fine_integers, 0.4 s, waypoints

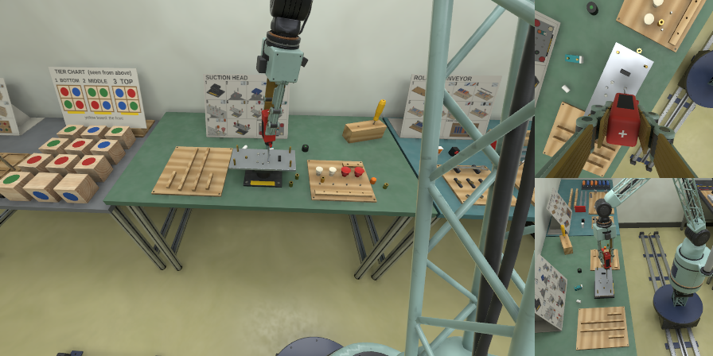R 710 241 261, -4 14 -99, -95 -32 -1, 41. Camera 61 214 673, 69 3 -72, 5 -100 0
71035,24128,26092,-24696,17796,1779,4103

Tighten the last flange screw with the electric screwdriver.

72594,25650,28200,-24571,17969,1726,3006
